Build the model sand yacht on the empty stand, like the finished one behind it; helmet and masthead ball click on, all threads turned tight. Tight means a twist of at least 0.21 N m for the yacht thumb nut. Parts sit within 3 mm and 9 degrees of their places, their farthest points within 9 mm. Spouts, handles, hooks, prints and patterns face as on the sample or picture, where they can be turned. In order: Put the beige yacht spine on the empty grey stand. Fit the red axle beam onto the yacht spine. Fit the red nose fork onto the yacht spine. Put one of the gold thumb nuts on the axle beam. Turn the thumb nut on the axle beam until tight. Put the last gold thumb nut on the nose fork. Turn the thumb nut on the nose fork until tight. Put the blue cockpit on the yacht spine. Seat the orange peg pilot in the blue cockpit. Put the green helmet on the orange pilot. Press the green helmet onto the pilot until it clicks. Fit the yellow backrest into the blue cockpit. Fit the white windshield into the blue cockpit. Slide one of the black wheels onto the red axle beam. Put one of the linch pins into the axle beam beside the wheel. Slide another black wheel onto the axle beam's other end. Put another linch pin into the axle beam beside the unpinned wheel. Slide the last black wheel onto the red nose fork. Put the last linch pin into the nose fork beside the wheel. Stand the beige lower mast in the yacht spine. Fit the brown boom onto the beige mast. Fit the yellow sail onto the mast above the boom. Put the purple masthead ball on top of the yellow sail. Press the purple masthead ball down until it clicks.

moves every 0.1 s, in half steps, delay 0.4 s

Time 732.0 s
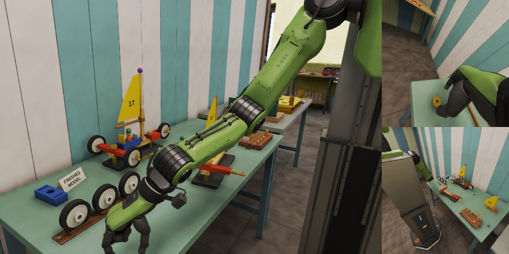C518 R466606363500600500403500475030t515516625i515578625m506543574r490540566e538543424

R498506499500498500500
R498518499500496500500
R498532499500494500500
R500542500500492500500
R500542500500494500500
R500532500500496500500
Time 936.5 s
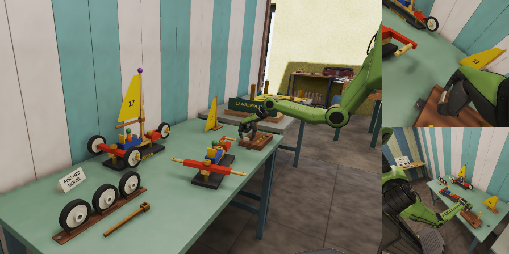C518 R574609565500600500415500553023t515520624i515573625m506543574r490540566e657564514

Rt500504500i500496500m500500499r500500499
Rt500511498i501489497m500500497r500500497
Rt501520495i502480494
Rm500500497r500500497
Rt502519495m500500497r500500497
Ri503483495m500500497
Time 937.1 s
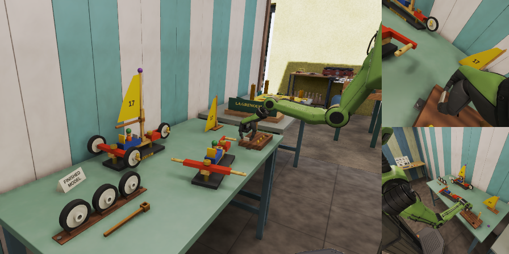C518 R574609565500600500415500553018t515523624i515570625m506543574r490540566e657564514

Rm500500497r500500497
Rm500500497r500501497
hold
R500498500m500500497r500501498
R500488500
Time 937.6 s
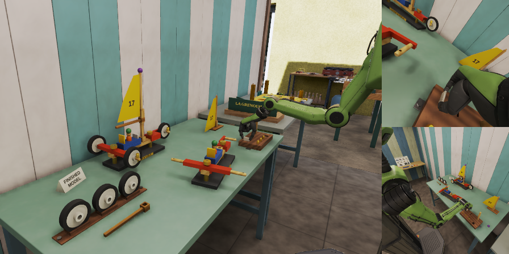C518 R574609565500600500415500553015t515526624i515567625m506543568r490540560e657564514

R501478498
R501472498m500501499r500501499
R500470500
R500466503
R502460507498502499500
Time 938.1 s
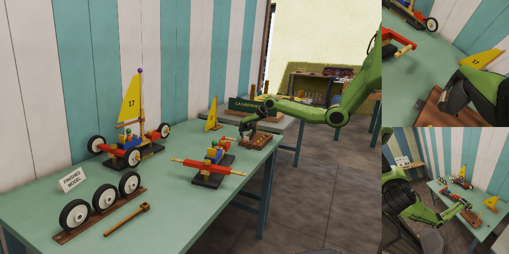C518 R574608565500600500415500553015t515526624i515567625m506543564r490542557e657564514

R514448518498508499500
R529436528500514497500
R551434539498522496500
R565436547498528493500
R575442550498532493500
